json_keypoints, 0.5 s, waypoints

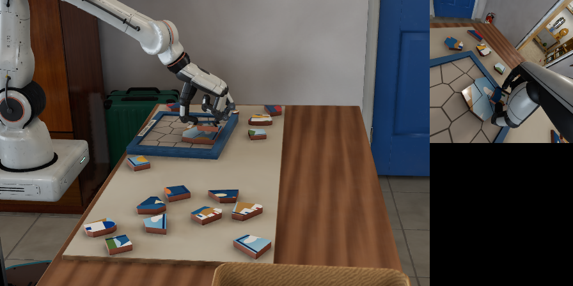R 591 55 74, -5 -2 -100, 96 28 -5, 28, tips 23 32 156, 23 100 157, 9 64 89, -14 61 79, -31 59 72. Base. Camera 847 -1635 697, -13 92 -37, 99 12 -3
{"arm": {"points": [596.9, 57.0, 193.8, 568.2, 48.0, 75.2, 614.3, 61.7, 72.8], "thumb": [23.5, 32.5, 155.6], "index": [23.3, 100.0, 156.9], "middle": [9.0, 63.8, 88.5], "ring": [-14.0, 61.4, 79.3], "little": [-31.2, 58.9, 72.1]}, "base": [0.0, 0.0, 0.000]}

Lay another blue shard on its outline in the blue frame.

{"arm": {"points": [545.0, 149.5, 193.2, 530.6, 136.8, 73.6, 552.1, 161.8, 72.9], "thumb": [24.2, 46.7, 150.4], "index": [25.3, 86.0, 151.6], "middle": [9.0, 63.4, 88.7], "ring": [-14.2, 61.0, 79.4], "little": [-30.4, 58.6, 72.6]}}
